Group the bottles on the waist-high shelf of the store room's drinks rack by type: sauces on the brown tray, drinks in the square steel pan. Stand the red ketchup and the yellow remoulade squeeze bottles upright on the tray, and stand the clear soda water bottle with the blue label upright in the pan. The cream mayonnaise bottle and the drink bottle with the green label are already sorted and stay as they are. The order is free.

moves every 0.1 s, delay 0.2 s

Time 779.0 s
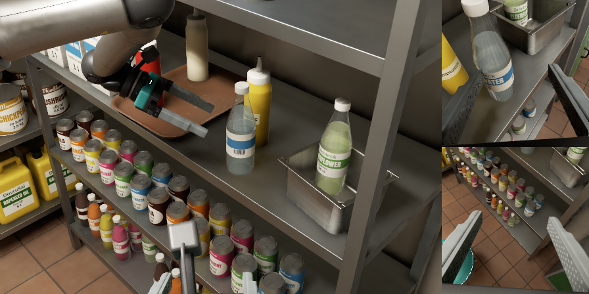C537 R495612341503558582600496499080e439610269 L491636461591540488487500401079e467566435

L504504511498502492500
L503502505499501496500
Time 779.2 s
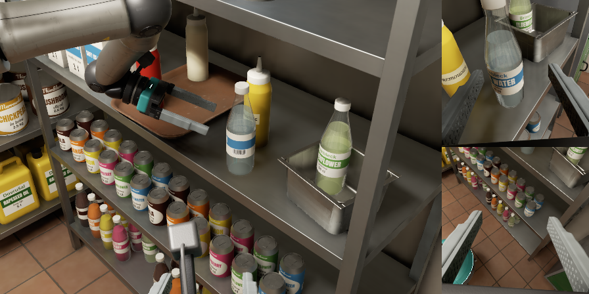C537 R495612341503558582600496499080e439610269 L492638466594529485484500401079e465572441

hold
hold
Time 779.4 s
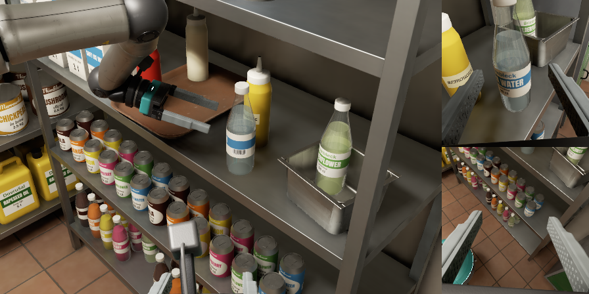C537 R495612341503558582600496499080e439610269 L492638467595525483483500401079e464573442

hold
hold
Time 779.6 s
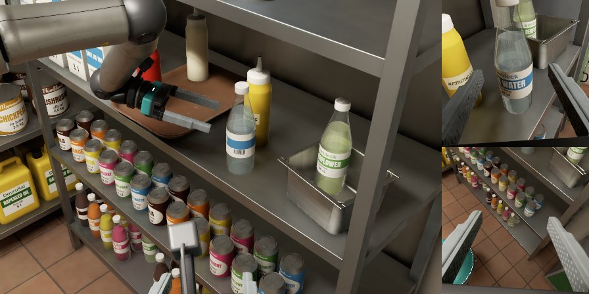C537 R495612341503558582600496499080e439610269 L493638468596524483483500402079e464574443

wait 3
L508502498
L518504496
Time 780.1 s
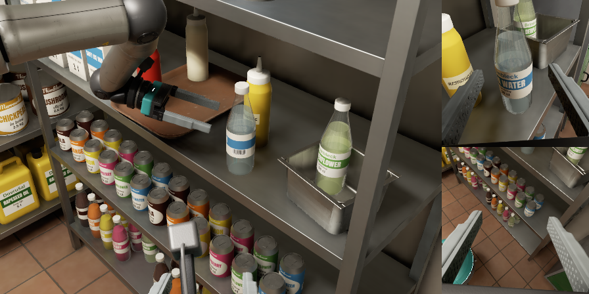C537 R495612341503558582600496499080e439610269 L493638468596524483483500402079e464573443

L529506495
L535507494
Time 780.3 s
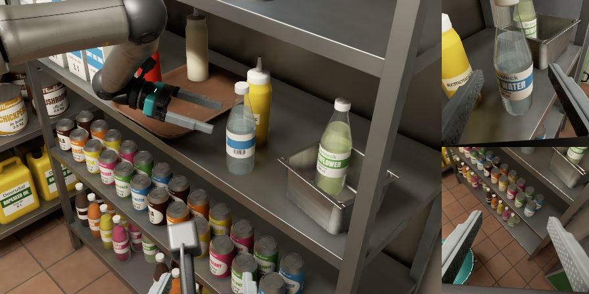C537 R495612341503558582600496499080e439610269 L495639467596524483483500402079e464573442

L533506494
L528505495500499500496
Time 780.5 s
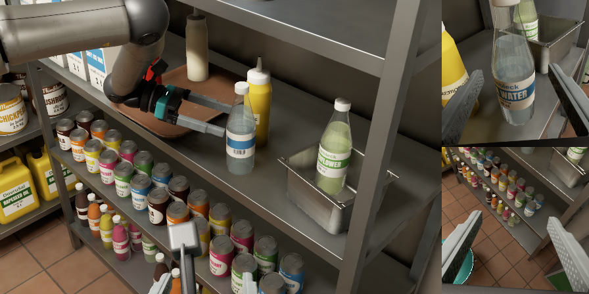C537 R495612341503558582600496499080e439610269 L504641466595524483482500402079e466573439

L520504496
L513503497500500500496
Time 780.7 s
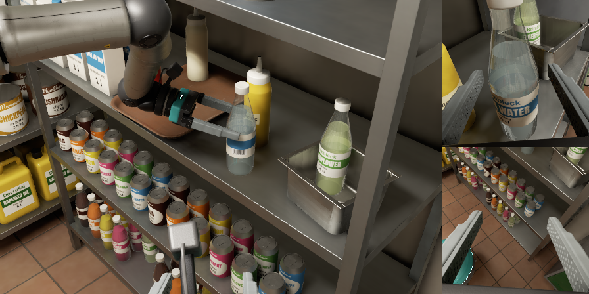C537 R495612341503558582600496499080e439610269 L509642465596524483482500402079e466573438

L506502498500500500495
hold
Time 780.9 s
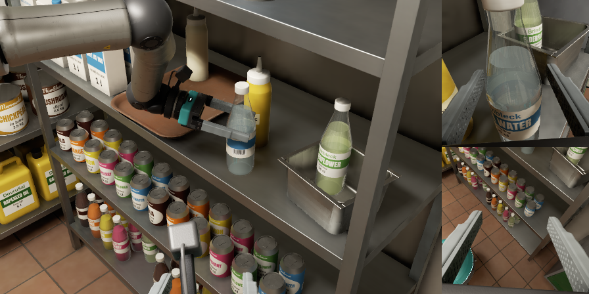C537 R495612341503558582600496499080e439610269 L513642465596524484483500401072e467573437

L500500500
L500500500500500500496
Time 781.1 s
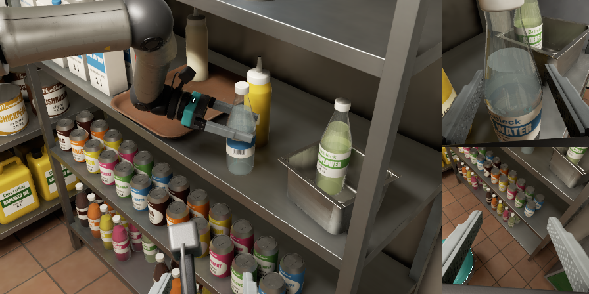C537 R495612341503558582600496499080e439610269 L514643464596524483483500401070e467574436

hold
L500500500500500500496
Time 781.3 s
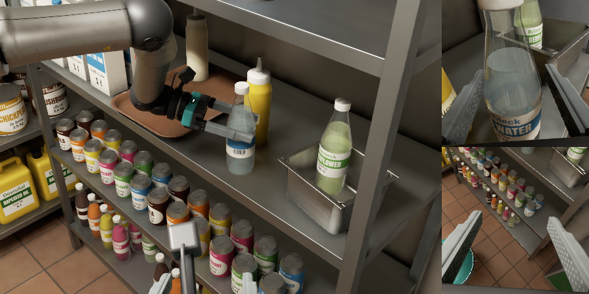C537 R495612341503558582600496499080e439610269 L514643464596524484483500401066e467574436

hold
L500500500500500500496
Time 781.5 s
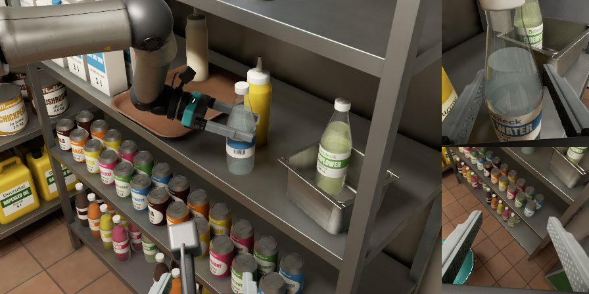C537 R495612341503558582600496499080e439610269 L514643464596524484483500401063e467574436

hold
L500500499500500500496
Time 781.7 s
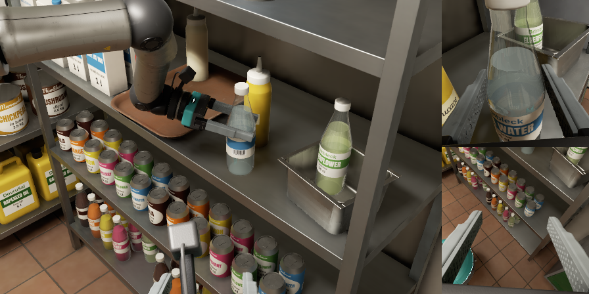C537 R495612341503558582600496499080e439610269 L514643465596524484483500401061e467574436

hold
L500500499500500500496
L500500500499500500505
hold
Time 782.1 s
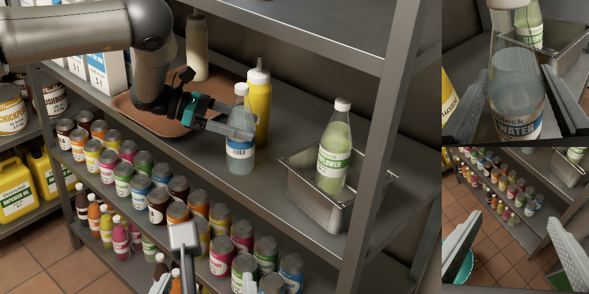C537 R495612341503558582600496499080e439610269 L514643464596524484483501401060e467573436

hold
hold
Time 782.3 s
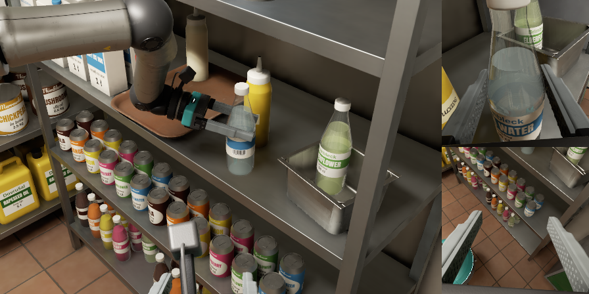C537 R495612341503558582600496499080e439610269 L514643465596524484483500401060e467573436

L500491499
L500480499
L502466497
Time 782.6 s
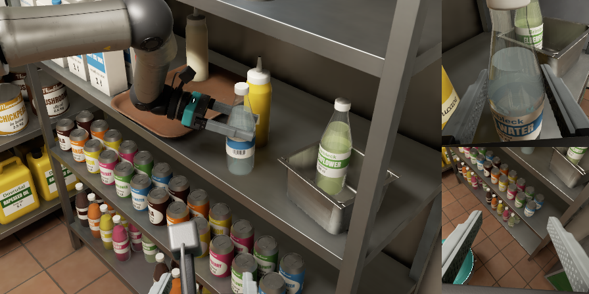C537 R495612341503558582600496499080e439610269 L514643465596524484483500401060e467574436

L503458494e500463490
L507454484
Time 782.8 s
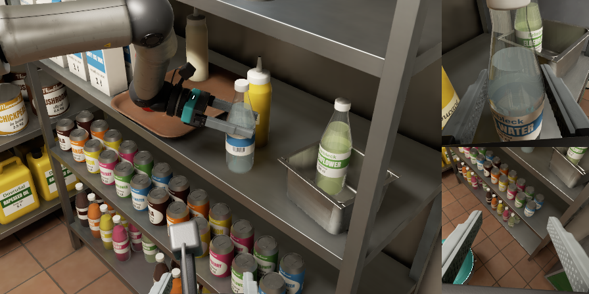C537 R495612341503558582600496499080e439610269 L514639464596524483483499401060e467570435

L511457474
L516463464
